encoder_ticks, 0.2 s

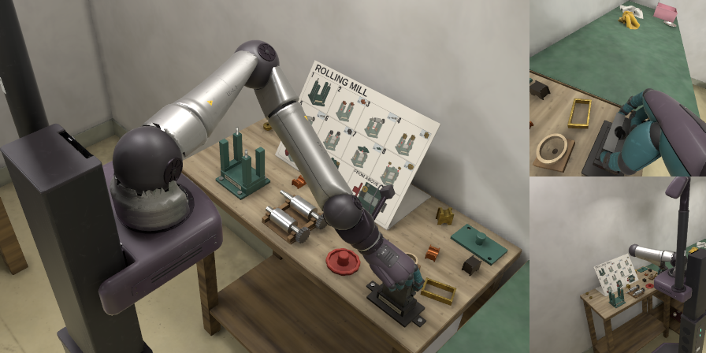R joints -17 88 -53 108 -25 -26 140, 469 -296 87, 39 0 -92, -1 -100 0, 36, tips 15 11 124, 15 81 125, 6 45 63, -10 43 56, -22 42 51. Torso joints 869. Base. Camera -314 -701 1085, 52 56 -65, 73 -68 0
1859,3048,1448,3281,1767,1750,3636,36,15,11,124,15,81,125,6,45,63,-10,43,56,-22,42,51,869,0,0,2048

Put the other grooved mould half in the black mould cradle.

1859,3056,1450,3276,1776,1749,3635,21,17,31,121,17,61,122,6,45,63,-10,43,55,-21,41,52,869,0,0,2048
